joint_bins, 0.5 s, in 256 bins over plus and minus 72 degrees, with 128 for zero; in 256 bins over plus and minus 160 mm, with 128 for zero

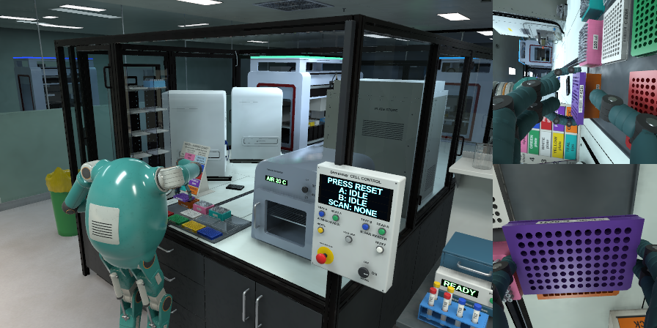R joints 90 12 -73 46 82 -83 -19, 557 29 80, 4 0 -100, 34 94 1, 120, tips 0 -69 146, 12 68 147, -12 68 147. L joints 4 45 -39 137 -7 -28 43, 367 68 123, 75 -63 -19, -19 7 -98, 31, tips 0 24 146, 12 -23 146, -12 -23 146. Torso joints 486. Base. Camera -1442 -1201 938, 90 35 -26, 37 -93 1

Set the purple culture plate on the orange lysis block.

127 124 128 118 127 131 122 214 128 115 126 128 138 126 128 138 126 128 128 128 128 128 128 128 62 128 128 128 128 128 128 128 128 128 128 128 128 128
